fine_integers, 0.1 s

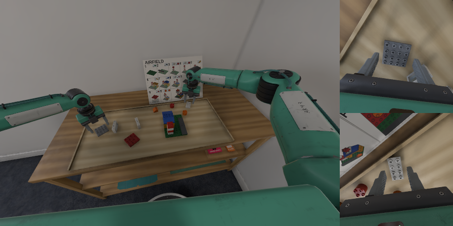R 734 -197 44, 0 1 -100, -34 -94 0, 47. L 559 361 43, -1 0 -100, 61 -80 -1, 77. Base. Camera 136 -6 570, 68 -6 -73, -9 -100 0
73353,-19746,4396,-30898,5393,43,4704,55937,36138,4296,-29735,-10039,126,7666,0,0,0

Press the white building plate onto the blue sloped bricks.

73276,-19578,4401,-30900,5391,40,4704,55949,36115,4280,-29735,-10038,125,7666,-10,7,3
